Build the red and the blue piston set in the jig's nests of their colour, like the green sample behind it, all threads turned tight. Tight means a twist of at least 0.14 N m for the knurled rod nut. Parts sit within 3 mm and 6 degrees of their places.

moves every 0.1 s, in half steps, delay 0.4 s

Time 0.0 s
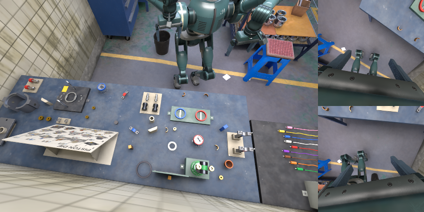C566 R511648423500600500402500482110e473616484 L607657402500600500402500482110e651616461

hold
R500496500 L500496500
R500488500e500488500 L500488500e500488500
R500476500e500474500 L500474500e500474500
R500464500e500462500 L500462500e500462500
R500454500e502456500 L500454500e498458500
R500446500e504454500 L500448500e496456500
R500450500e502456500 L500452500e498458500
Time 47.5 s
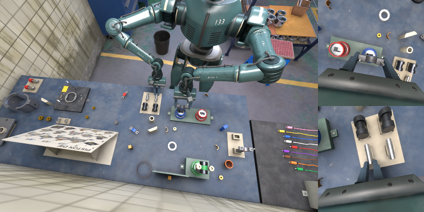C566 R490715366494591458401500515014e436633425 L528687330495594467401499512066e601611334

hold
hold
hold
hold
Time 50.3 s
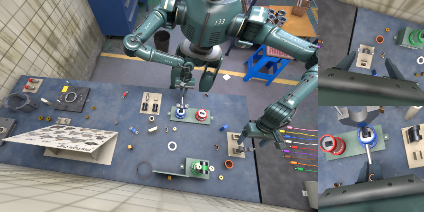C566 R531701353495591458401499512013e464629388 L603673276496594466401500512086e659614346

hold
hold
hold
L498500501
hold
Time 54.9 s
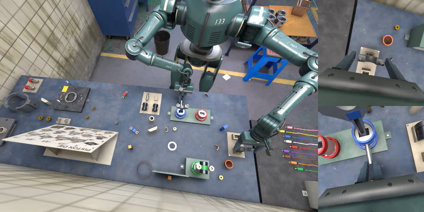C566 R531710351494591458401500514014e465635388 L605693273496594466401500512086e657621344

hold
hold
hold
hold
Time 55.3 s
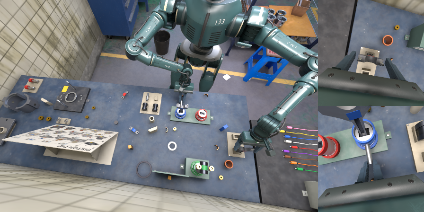C566 R531710350494591459401500514014e465635388 L605693273496594466401500512086e657621344

R499496503
R499494507
R500494506
R502496504
R501496497
R500498494
R498500490
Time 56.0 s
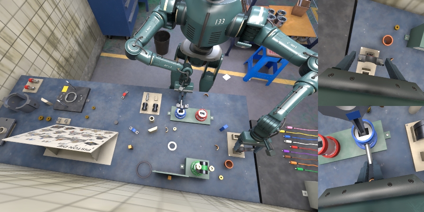C566 R531709351494591458401500514014e465635388 L605693273496594466401500512086e657621344

R498500490
R498500490
R498500490
R498500490
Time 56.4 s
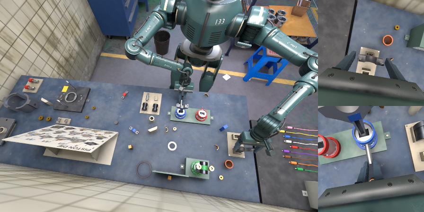C566 R531708351494591459401500514014e465635388 L605693273496594466401500512086e657621344

R498500490
R497500488
R497500488
R497500488
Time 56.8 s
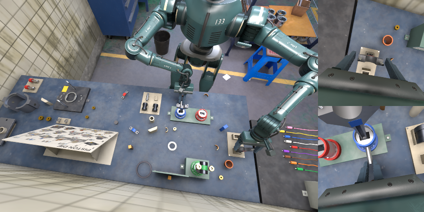C566 R530708349495591459401500514014e465635388 L605693273496594466401500512086e657621344

R498498486
R498498486
R499498487
R497500488
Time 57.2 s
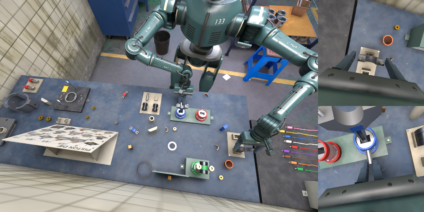C566 R530709346495591459401500514014e465635388 L605693273496594466401500512086e657621344

R497500488
R497500488
R498498490
R497498488
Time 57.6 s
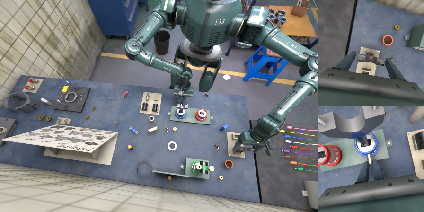C566 R530708344494591459401500514014e465635388 L605693273496594466401500512086e657621344

R497498488
R499498492
hold
hold
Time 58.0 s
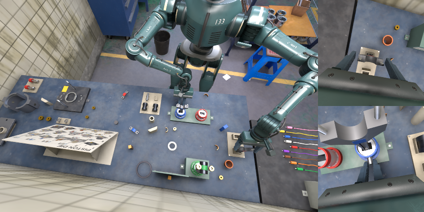C566 R529709341495591459401501514014e466635388 L605693273496594466401500512086e657621344

R500498500500500500510 L500500500500500500468
hold
hold
hold
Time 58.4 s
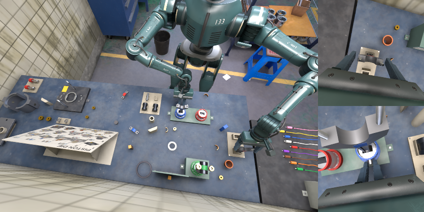C566 R529708340495591459401500514014e466635388 L605693273496594466401500512086e657621344

hold
hold
hold
hold
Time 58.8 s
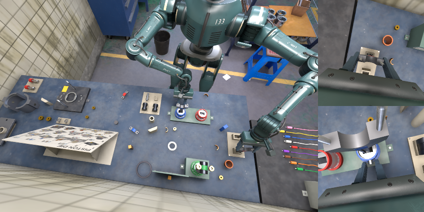C566 R529708340495591459401501514024e466635388 L605693273496594466401500512066e657621344

hold
R503496512e502494499
R504492526498500501500e498492501
R503492523e498494501
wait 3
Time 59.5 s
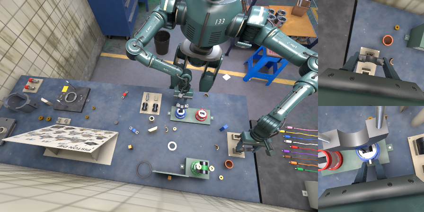C566 R529708341495591459401501514024e466634388 L605693273496594466401500512066e657620344

R500500500500500500476
hold
hold
hold
